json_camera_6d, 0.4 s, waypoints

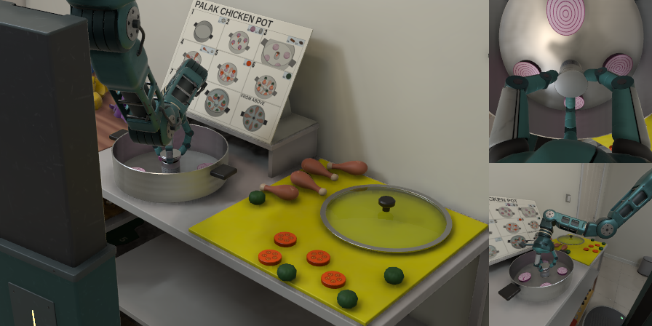R -196 -26 2045, -1 89 46, 90 21 -38, 48, tips 0 -31 151, 29 17 152, -28 16 152. Base. Camera 978, 1 -89 -46
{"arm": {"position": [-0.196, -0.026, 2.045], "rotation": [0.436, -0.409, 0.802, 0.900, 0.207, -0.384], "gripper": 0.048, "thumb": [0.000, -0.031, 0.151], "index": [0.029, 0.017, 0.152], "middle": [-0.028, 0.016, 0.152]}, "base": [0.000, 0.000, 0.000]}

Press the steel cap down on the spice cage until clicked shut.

{"arm": {"position": [-0.196, -0.015, 2.051], "rotation": [0.436, -0.409, 0.802, 0.900, 0.206, -0.384], "gripper": 0.033, "thumb": [0.000, -0.009, 0.143], "index": [0.000, 0.001, 0.138], "middle": [0.000, 0.001, 0.138]}, "base": [0.000, 0.000, 0.000]}
